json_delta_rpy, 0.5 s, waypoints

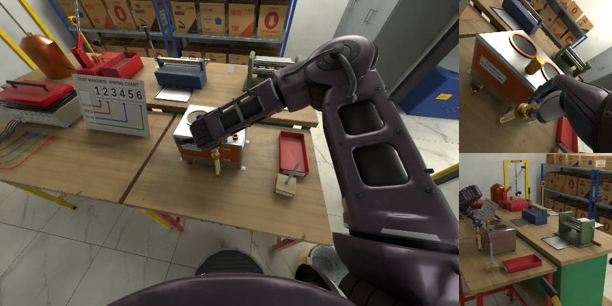R 482 45 220, 0 0 -100, 99 -15 0, 7, tips 12 29 105, 20 47 106, 5 49 106, -8 34 54, -18 33 49. Base. Camera 127 -3 651, 61 -1 -79, -2 -100 0

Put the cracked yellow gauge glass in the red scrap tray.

{"arm": {"position": {"x": 0.3, "y": 0.4, "z": 72.9}, "grip": 0.00, "thumb": {"thumb_x": 1.2, "thumb_y": 10.4, "thumb_z": -3.2}, "index": {"index_x": -0.9, "index_y": -4.0, "index_z": -1.4}, "middle": {"middle_x": -0.2, "middle_y": -5.0, "middle_z": -2.1}, "ring": {"ring_x": 0.0, "ring_y": 0.0, "ring_z": -2.8}, "little": {"little_x": 0.8, "little_y": 0.0, "little_z": -3.1}}, "base": {"forward": 0.1, "left": 0.0, "turn_left": 0.0}}
